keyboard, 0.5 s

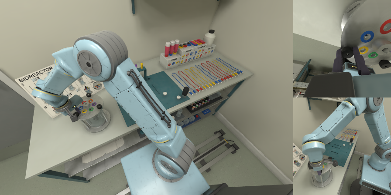R -375 522 301, 0 100 0, 49 0 87, 24. Base. Camera 710, 0 78 63, 100 0 0

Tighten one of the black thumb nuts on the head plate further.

> a5 r1 w5 e33 x24
